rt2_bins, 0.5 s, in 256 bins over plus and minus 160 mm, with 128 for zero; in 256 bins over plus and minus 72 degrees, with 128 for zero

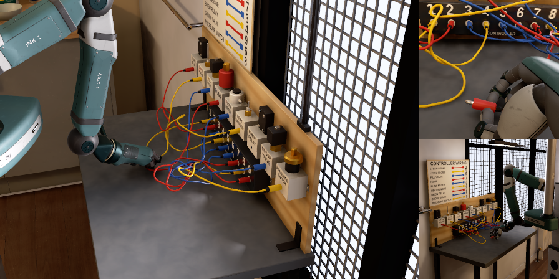R 363 296 12, 1 61 -79, 100 2 3, 0, tips 18 37 105, 19 58 107, 7 45 63. Base. Camera 722 -908 808, -12 86 -50, 99 14 0

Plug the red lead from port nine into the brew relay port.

0 125 129 136 128 128 129 255 128 128 128 128 128 128 128 128 128 128 128 128
